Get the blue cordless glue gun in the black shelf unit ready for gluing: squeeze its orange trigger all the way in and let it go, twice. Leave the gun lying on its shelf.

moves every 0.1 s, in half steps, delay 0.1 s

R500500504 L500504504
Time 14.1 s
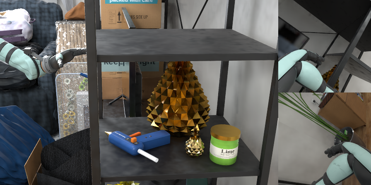C520 R404554363589493545543543421080t513490603i518589604m503590605e285570359 L448568521554492416423536447081t513510603i518411604m503411605e345548556

L494506498506498500500
L486508488514496500500
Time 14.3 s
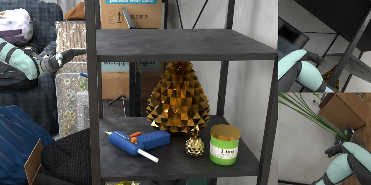C520 R404554363589493545543543421080t513490603i518589604m503590605e285570359 L448568521554493416423537447081t513510603i518411604m503411605e345548556

L478512476524494500500
L472516468534492500500
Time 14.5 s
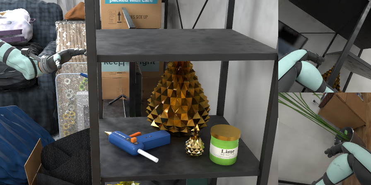C520 R404554363589493545543543421080t513490603i518589604m503590605e285570359 L446569519556499417425540448081t513510603i518411604m503411605e343548555

L472520458542490498500
L475520450546490497500
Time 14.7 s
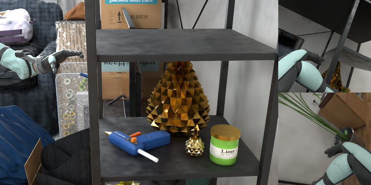C520 R404554363589493545543543421080t513490603i518589604m503590605e285570359 L443571515559510420427548452081t513510603i518411604m503411605e339548552

L485520446548492499500
L497522444550494499500
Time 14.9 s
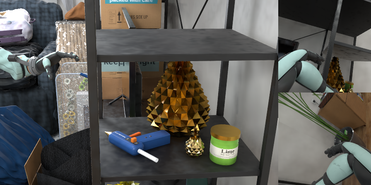C520 R404554363589493545543543421080t513490603i518589604m503590605e285570359 L440573509562524426429557459081t513510603i518411604m503411605e334549547

L509522444552498499500
L519522442552500499500
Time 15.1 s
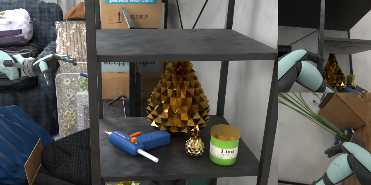C520 R404554363589493545543543421080t513490603i518589604m503590605e285570359 L441576503564537433430564469081t513510603i518411604m503410605e331551543

L529522442550500499500
L537522444550500499500
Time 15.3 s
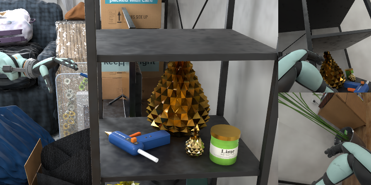C520 R404554363589493545543543421080t513490603i518589604m503590605e285570359 L443579496565550442431570482081t513510603i518411604m503410605e332555540

L545524445550500501500
L551526447550502501500
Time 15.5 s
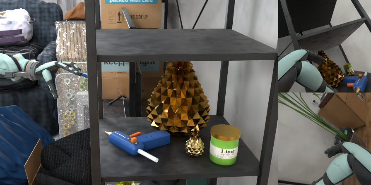C520 R404554363589493545543543421080t513490603i518589604m503590605e285570359 L450582488565562456431572500081t513510603i518411604m503410605e338564535

L557524449550502501500
L561524451550502503500
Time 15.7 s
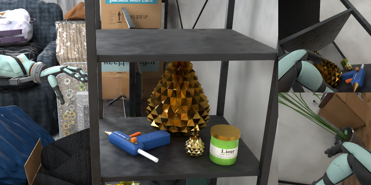C520 R404554363589493545543543421080t513490603i518589604m503590605e285570359 L456585482564569468431571514081t513510603i518411604m503410605e346570533

L565524451550502505500
L569522453550502505500
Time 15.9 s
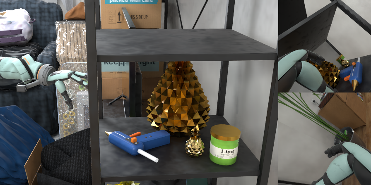C520 R404554363589493545543543421080t513490603i518589604m503590605e285570359 L463588477563575481430566528081t513510603i518411604m503410605e356575531

L571522453550504507500e628536476
L573522453550506509500e634524474
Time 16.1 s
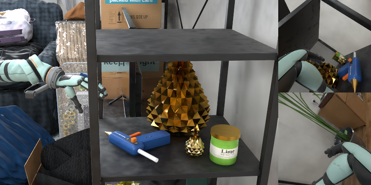C520 R404554363589493545543543421080t513490603i518589604m503590605e285570359 L471590472561579495429557541081t513510603i518411604m503410605e369579529

L574522457550510511500e634516464
L572522459548512513500e630506458
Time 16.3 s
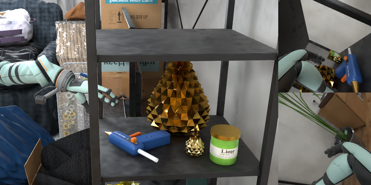C520 R404554363589493545543543421080t513490603i518589604m503590605e285570359 L478592468559580506429549550081t513510603i518411604m503410605e376580528

L566522463544512513500e619496455
L560518469538510516500
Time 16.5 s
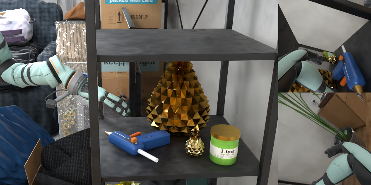C520 R404554363589493545543543421080t513490603i518589604m503590605e285570359 L487595463555581521430532564081t513510603i518411604m503410605e396580523

L548514475530508516500
L538512480522508514500
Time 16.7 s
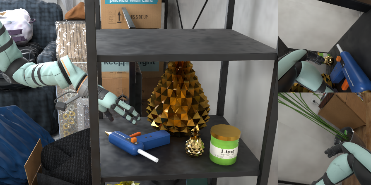C520 R404554363589493545543543421080t513490603i518589604m503590605e285570359 L492596461552581528430522568081t513510603i518411604m503410605e401579521

L530510486518508510500
L522508492512506508500
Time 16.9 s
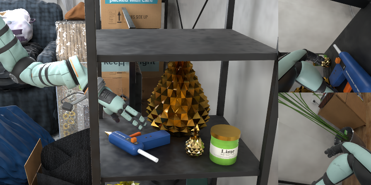C520 R404554363589493545543543421080t513490603i518589604m503590605e285570359 L495597459549580533431513572081t513510603i518411604m503410605e408577517

L512504496506502506500
hold
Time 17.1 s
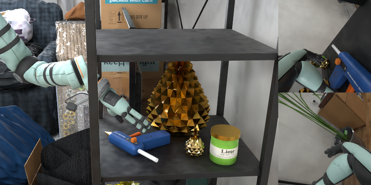C520 R404554363589493545543543421080t513490603i518589604m503590605e285570359 L497598458548580536432508573081t513510603i518411604m503410605e412576515

L500502502500500500500
hold
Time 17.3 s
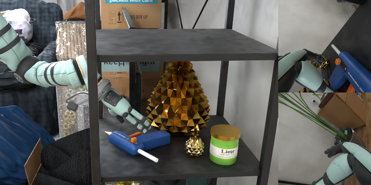C520 R404554363589493545543543421080t513490603i518589604m503590605e285570359 L498598457547580536432507573081t513510603i518411604m503410605e412576514

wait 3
L500504506
hold
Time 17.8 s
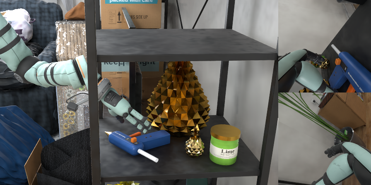C520 R404554363589493545543543421080t513490603i518589604m503590605e285570359 L498598457547580536432507573081t513510603i518411604m503410605e412576514

hold
L500504504
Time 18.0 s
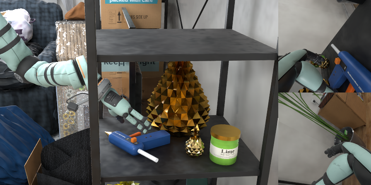C520 R404554363589493545543543421080t513490603i518589604m503590605e285570359 L498598458547580536432507573081t513510603i518411604m503410605e412576514

L508514508
L516526512
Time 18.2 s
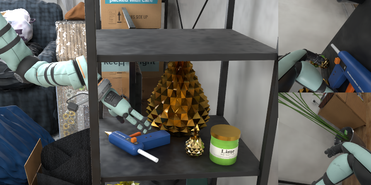C520 R404554363589493545543543421080t513490603i518589604m503590605e285570359 L498599458548580536432507573081t513510603i518411604m503410605e412576515

L522536516
L524540520
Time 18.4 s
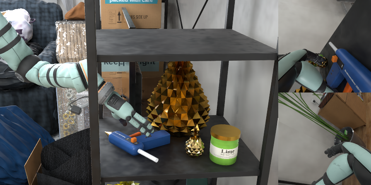C520 R404554363589493545543543421080t513490603i518589604m503590605e285570359 L500602459547580536432507573081t513510603i518411604m503410605e413576515

L520536518
L514528516
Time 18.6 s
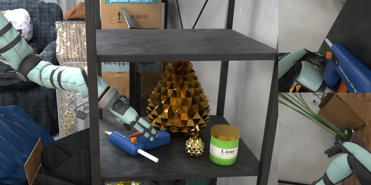C520 R404554363589493545543543421080t513490603i518589604m503590605e285570359 L503606461547580536432507573081t513510603i518411604m503410605e414575515

L510520512
L506514508
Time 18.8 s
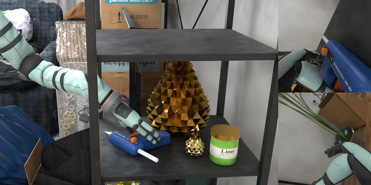C520 R404554363589493545543543421080t513490603i518589604m503590605e285570359 L504609463547580536432507573081t513510603i518411604m503410605e414574516

L504510504
hold
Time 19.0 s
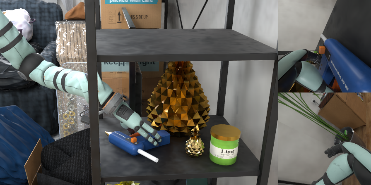C520 R404554363589493545543543421080t513490603i518589604m503590605e285570359 L505610463547580536432507573081t513510603i518411604m503410605e415574516

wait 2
L498502504t500495501i500505501m500506500
Lt500489501i500511501m500511500
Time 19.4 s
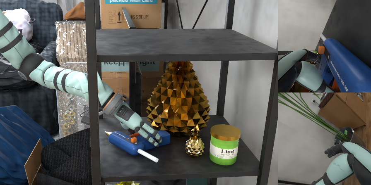C520 R404554363589493545543543421080t513490603i518589604m503590605e285570359 L505610463548580536432507573081t513510603i518411604m503410605e415574516

Lt500489501i500512501m500512500
Lt500488500i500511500m500499500
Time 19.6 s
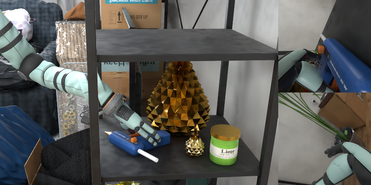C520 R404554363589493545543543421080t513490603i518589604m503590605e285570359 L505610463547580536432507573073t513503604i518419606m503417605e415574516

Lt500492501i500503500m500502500
Lt500474500i499513501m500509500
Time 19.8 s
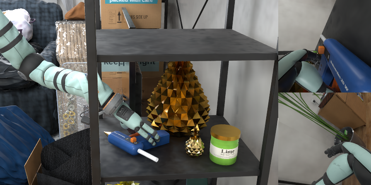C520 R404554363589493545543543421080t513490603i518589604m503590605e285570359 L505610463547580536432507573069t513502604i518422605m503418605e415574516

Lt502458494i499526499m500516499
Lt503455491i499530497m500517499
